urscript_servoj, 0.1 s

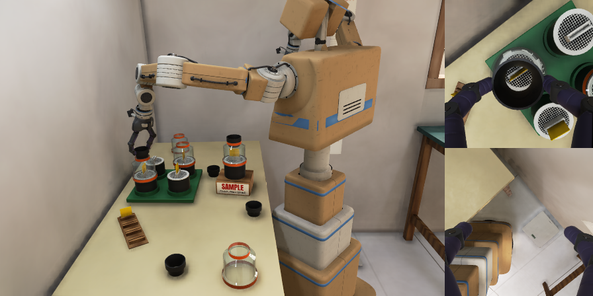R joints 137 44 -106 119 -84 20 -106, 390 -290 1126, 29 -1 -96, 0 -100 1, 107, tips 0 -62 146, 0 61 147. L joints 116 60 -124 82 -66 6 -148, 468 510 967, 27 5 -96, 18 -98 1, 50, tips 0 33 146, 0 -34 146. Torso joints 520. Base. Camera -622 1067 1431, 69 -62 -37, -68 -73 -4
servoj([2.3959, 0.7658, -1.8554, 2.0856, -1.4636, 0.3493, -1.8577]) # right
rq_move(39) # right
set_thumb([0.000, -0.062, 0.146]) # right
set_index([0.000, 0.061, 0.147]) # right
servoj([2.0190, 1.0409, -2.1607, 1.4229, -1.1447, 0.0983, -2.5748]) # left
rq_move(153) # left
set_thumb([0.000, 0.033, 0.146]) # left
set_index([0.000, -0.034, 0.146]) # left
set_torso([0.520])
set_base([0.000, 0.000, 0.0000])

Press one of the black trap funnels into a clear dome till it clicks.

rq_move(38) # right
servoj([2.0037, 1.0400, -2.1616, 1.4235, -1.1331, 0.0910, -2.5724]) # left
rq_move(184) # left
set_thumb([0.000, 0.005, 0.137]) # left
set_index([0.000, 0.008, 0.130]) # left
set_base([0.000, 0.000, -0.0004])
